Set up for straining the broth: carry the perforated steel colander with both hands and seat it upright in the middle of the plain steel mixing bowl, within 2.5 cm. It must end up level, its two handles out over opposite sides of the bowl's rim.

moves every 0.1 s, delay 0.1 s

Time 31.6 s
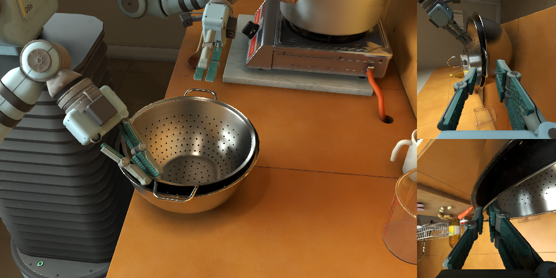C543 R472624367564565460562486577008e389619369 L496621442480534408505594533032e452616512

L496484549
L496484550
L497486544
L497488537
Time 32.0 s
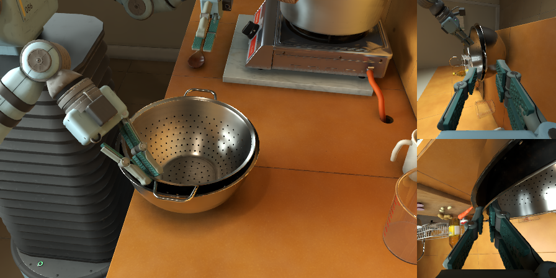C543 R472624367564565460562486577008e389619369 L494614462480534408505594534032e453622523

L498492526
L499495517
L499497508
hold
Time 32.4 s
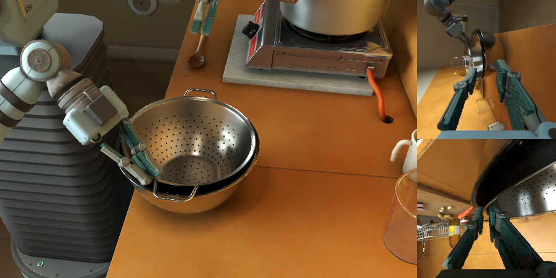C543 R472624367564565460562486577008e389619369 L493611472480534408505594533032e454623531

L501500500
hold
hold
L500500500
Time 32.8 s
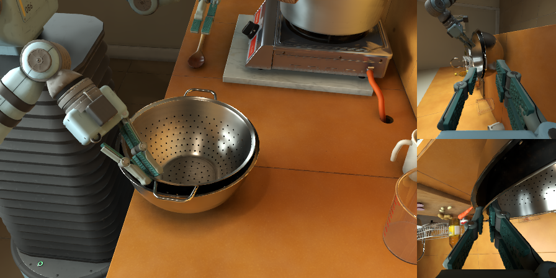C543 R472624367564565460562486577008e389619369 L493611472479533408505594533032e454622531

hold
R500503499
R502502496
R504502492
R507501487
R509501480498501500500
